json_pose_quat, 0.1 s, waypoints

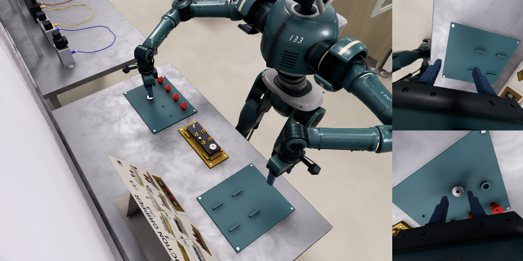R 501 -359 62, 0 0 -100, -31 -95 0, 42. L 397 333 167, 0 0 -100, 100 -2 0, 69. Base. Camera 911 584 1035, -36 -51 -78, -81 58 0
{"right": {"position": [0.501, -0.359, 0.062], "rotation": [0.000, 0.988, -0.155, 0.001], "gripper": 0.042}, "left": {"position": [0.397, 0.333, 0.167], "rotation": [0.002, -0.713, -0.701, 0.001], "gripper": 0.069}, "base": [0.000, 0.000, 0.000]}

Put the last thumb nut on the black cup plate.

{"right": {"position": [0.501, -0.359, 0.037], "rotation": [0.001, 0.988, -0.156, 0.001]}, "left": {"position": [0.396, 0.333, 0.166], "rotation": [-0.002, -0.711, -0.704, 0.002]}, "base": [0.000, 0.001, 0.000]}
